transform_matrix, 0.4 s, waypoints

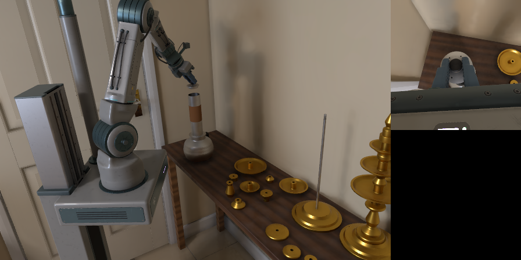R 260 546 401, 41 48 -78, 75 -66 -1, 20. Base. Camera 416 -881 776, -10 91 -40, 99 8 -8
matrix: 0.519 0.750 0.410 0.260 0.580 -0.661 0.476 0.546 0.629 -0.009 -0.778 0.401; gripper: 0.020
base: 0.000 0.000 0.000

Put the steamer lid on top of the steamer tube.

matrix: 0.520 0.748 0.411 0.265 0.581 -0.663 0.472 0.532 0.626 -0.007 -0.780 0.383; gripper: 0.009
